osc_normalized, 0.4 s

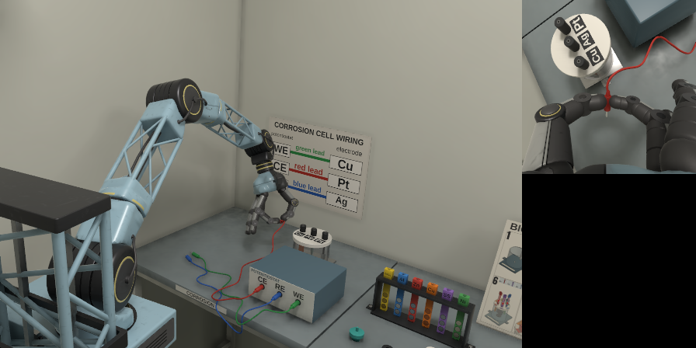R 840 -73 914, -17 -44 -88, -73 65 -19, 3, tips 0 -16 158, 30 110 168, 0 10 160, -30 109 169. Base. Camera -601 -666 1597, 86 40 -31, 44 -90 5

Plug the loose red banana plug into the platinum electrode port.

[-0.031, -0.205, 0.215, -0.489, 0.188, 0.374, 1.00, 0.000, 0.014, -0.006, 0.000, -0.020, 0.010, 0.000, -0.019, -0.012, 0.000, -0.022, 0.015, 0.000, 0.000, 0.000]
